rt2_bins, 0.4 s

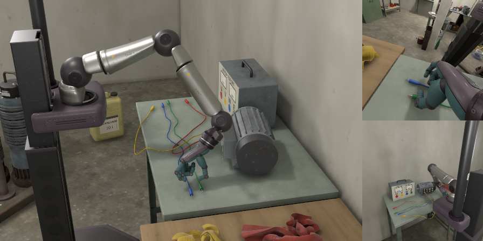R 424 -329 30, -5 -39 -92, -99 12 0, 23, tips 16 21 106, 17 73 107, 6 43 74, -10 40 66, -21 39 60. Base. Camera 140 -1697 1010, 16 87 -46, 98 -19 -2

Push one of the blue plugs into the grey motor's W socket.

0 121 119 118 128 128 135 214 129 132 128 128 123 128 128 128 128 128 128 128 128 128 128 128 128 128
